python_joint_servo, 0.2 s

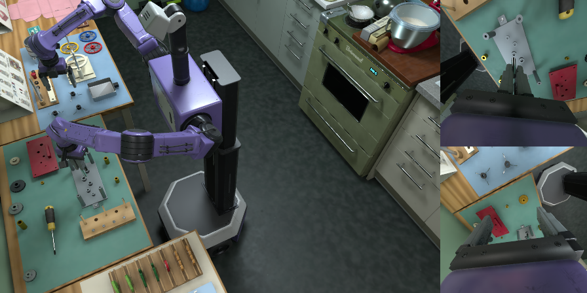R joints 159 49 31 102 -20 -103 -13, 470 -310 261, 0 0 -100, -97 26 0, 94. L joints 127 14 54 88 -26 -84 -44, 507 39 154, -1 0 -100, 83 -55 -1, 10. Torso joints 736. Base. Camera 389 988 1309, -28 -54 -79, -90 44 1
right.servo_j([2.771, 0.847, 0.539, 1.783, -0.349, -1.800, -0.232])
right.gripper.move(0.094)
left.servo_j([2.215, 0.240, 0.943, 1.541, -0.456, -1.467, -0.765])
left.gripper.move(0.010)
torso.move(0.736)
base.move(0.000, 0.000, 0.000)

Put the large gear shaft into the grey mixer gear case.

right.servo_j([2.773, 0.846, 0.539, 1.784, -0.347, -1.800, -0.231])
left.servo_j([2.142, 0.115, 0.931, 1.420, -0.463, -1.416, -0.724])
left.gripper.move(0.000)
